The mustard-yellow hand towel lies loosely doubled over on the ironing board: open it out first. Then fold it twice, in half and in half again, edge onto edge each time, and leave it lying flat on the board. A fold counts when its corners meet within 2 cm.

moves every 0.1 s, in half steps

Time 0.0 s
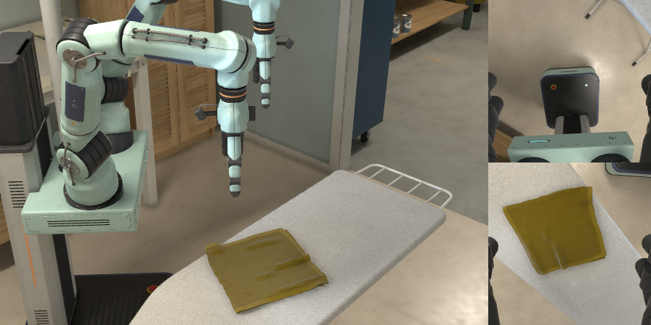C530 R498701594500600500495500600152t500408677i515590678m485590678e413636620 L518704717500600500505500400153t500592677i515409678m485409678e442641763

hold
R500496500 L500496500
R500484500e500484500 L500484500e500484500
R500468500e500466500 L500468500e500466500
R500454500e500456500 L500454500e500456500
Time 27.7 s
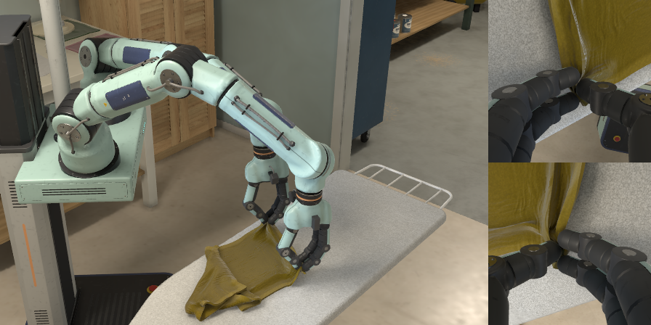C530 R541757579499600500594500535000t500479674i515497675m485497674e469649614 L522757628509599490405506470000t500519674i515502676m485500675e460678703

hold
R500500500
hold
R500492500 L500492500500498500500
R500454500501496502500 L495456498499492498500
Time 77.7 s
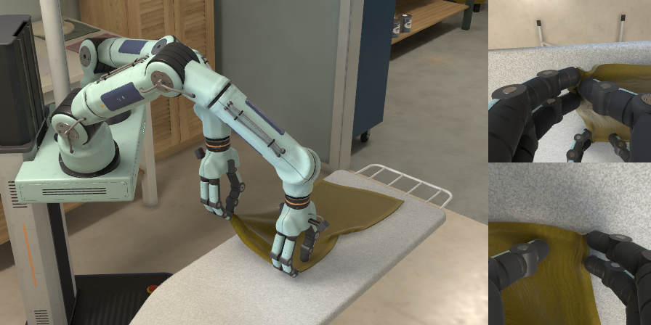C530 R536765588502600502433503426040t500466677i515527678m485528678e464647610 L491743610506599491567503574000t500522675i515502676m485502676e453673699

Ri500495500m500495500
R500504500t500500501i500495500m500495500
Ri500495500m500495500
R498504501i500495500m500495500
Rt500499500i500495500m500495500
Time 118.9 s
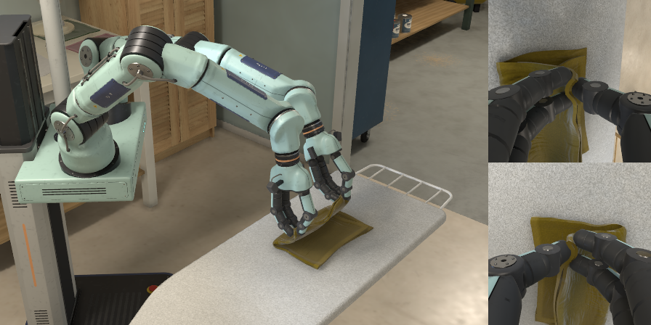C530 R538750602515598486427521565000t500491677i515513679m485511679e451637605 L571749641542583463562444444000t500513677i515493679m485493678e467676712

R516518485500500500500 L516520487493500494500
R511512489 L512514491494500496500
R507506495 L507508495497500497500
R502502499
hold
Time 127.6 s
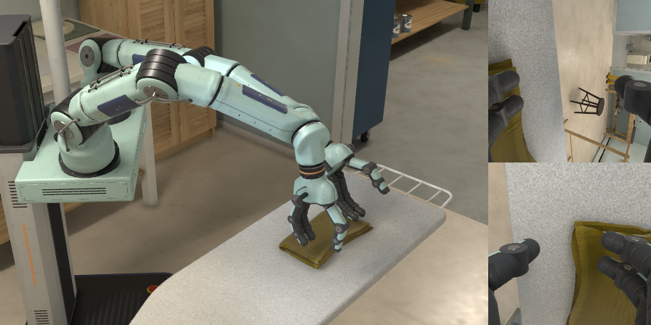C530 R552750591516598487428520566066t500455677i515543678m485543678e459647603 L586744627562554443540416464104t500561677i515435678m485434677e471686715

R487478511 L477472511511500513500i500502500m500503501
R486480514 L476474516513500512500
R488480513 L474476517514500514500
R488480513 L474474517512500515500m500501500
R488480513 L475478514511498513500
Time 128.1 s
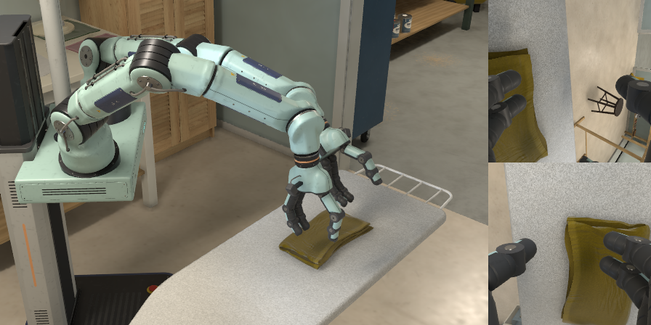C530 R548744594516598487428520566073t500452677i515546678m485547678e455641604 L579737631554568450550427454104t500563676i515437678m485437678e467676713

R493488509 L487486510507500508500
R497496503 L494494502503500503500
hold
hold
R493490503t500499500i500502500m500502500 L494492507501500504500t500502500i500499500m500498500
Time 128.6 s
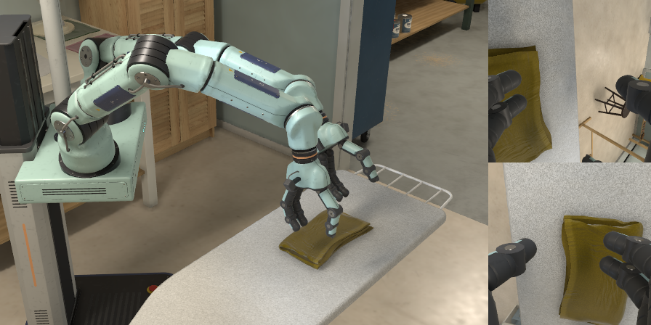C530 R547742595515598487428520566073t500452677i515546678m485547678e454640604 L577735632552571453553430452103t500563677i515437678m485438678e466675712

R485480506497500499500t500495500i500506500m500505500 L487482516505500507500t500506500i500495500m500495500
R476468510t500492500i500509500m500509500 L481468527508500510500t500509500i500492500m500491500
R469460514497500497500t500489500i500511500m500511500 L475462534511500513500t500511500i500489500m500489500
R465456516t500489500i500511500m500512500 L471460535514500514500t500512500i500489500m500489500
R465456516497500499500t500488500i500512500m500512500 L471460535515500516500t500510500i500489500m500489500
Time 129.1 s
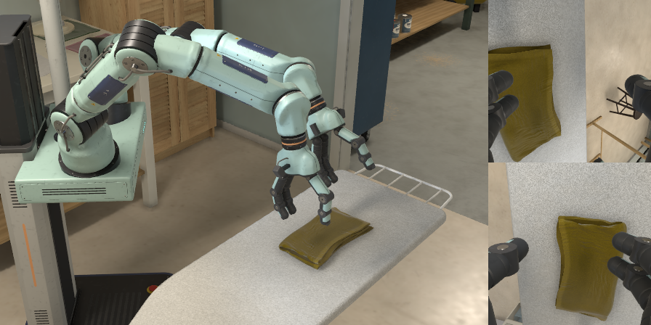C530 R541734598517597485428523565095t500441677i515558678m485558678e447631607 L572728639545579459559439447127t500575677i515426678m485426678e464667714

R467458513497500499500t500488500i500512500m500512500 L471458535513500516500t500512500i500489500m500489500
R467458515497500497500t500488500i500512500m500511500 L472458537512500515500t500512500i500489500m500488500
R467456515497500497500t500488500i500511500m500511500 L472458537512500515500t500510500i500490500m500490500
R465456516t500488500i500511500m500511500 L471460535514500514500t500504500
R468460512497500499500t500489500i500511500m500512500 L473462534514500514500t500502500
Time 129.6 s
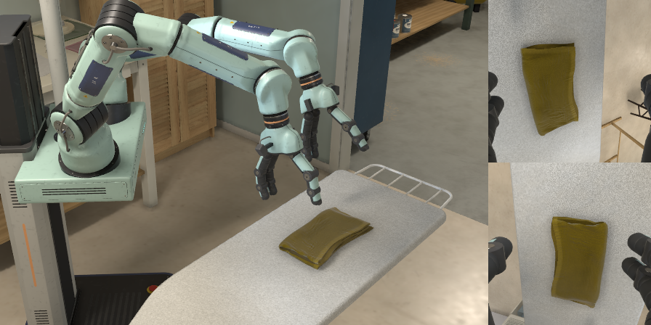C530 R532722602520596482429527565131t500422677i515575679m485575679e436621611 L564717649534589469566454441153t500592677i515410678m485409678e464663716

R470462512497500499500t500490500i500512500m500512500 L475466534512500515500
R475468512497500499500t500489500i500511500m500511500 L479470530510500513500e535560518
R480474510t500493500 L478480521508502510500e529546512
R490486506500500500500i500503500m500503500 L483494511505502507500
L491496506
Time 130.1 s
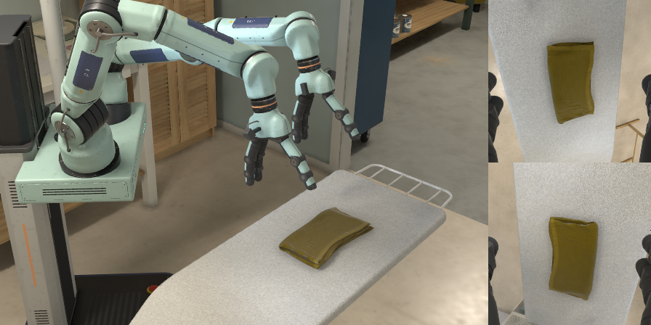C530 R526715604521596480429529564152t500408677i515590678m485591678e428616614 L558710655526594476570465437153t500593677i515409678m485409678e469670719

hold
hold
R500500500
hold
hold
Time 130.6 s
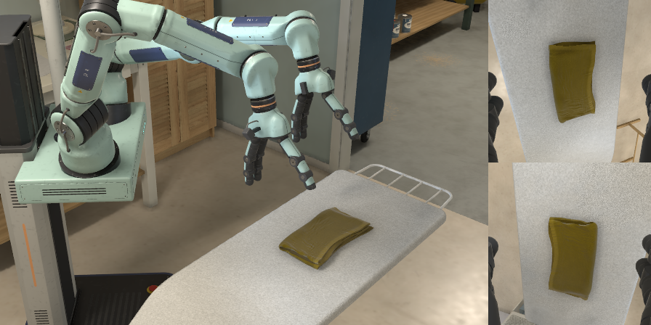C530 R526715604521596480429529564152t500408677i515590678m485591678e428616614 L558710656525594476570466437153t500593677i515409678m485409678e469669719

R500498500
Le504504500
hold
hold
hold
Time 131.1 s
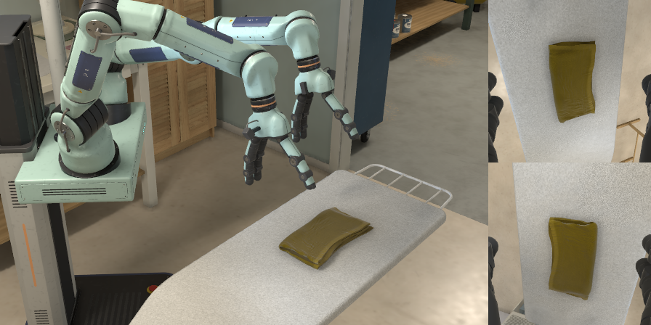C530 R526714604521596480429529564152t500408677i515590678m485591678e428616614 L558710656525594476570466437153t500593677i515409678m485409678e469669719

hold
hold
hold
hold
hold
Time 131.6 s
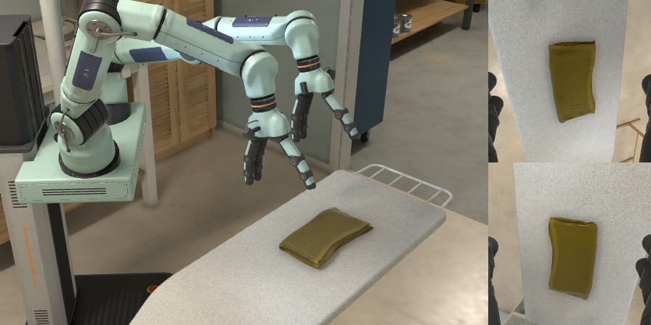C530 R526714604521596480429529564152t500408677i515590678m485591678e428616614 L558710656525594476570466437153t500593677i515409678m485409678e469669719

hold
hold
hold
hold
hold
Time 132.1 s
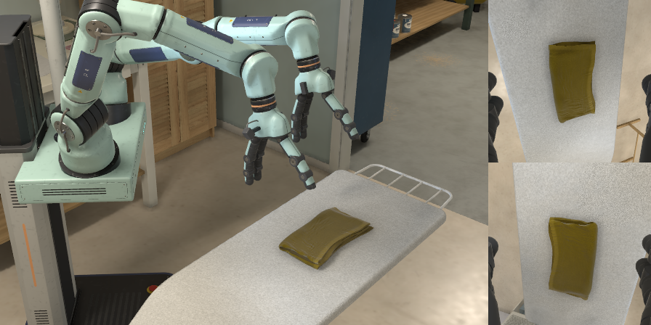C530 R526714604521596480429529564152t500408677i515590678m485591678e428616614 L558710656525594476570466437153t500593677i515409678m485409678e469669719

done
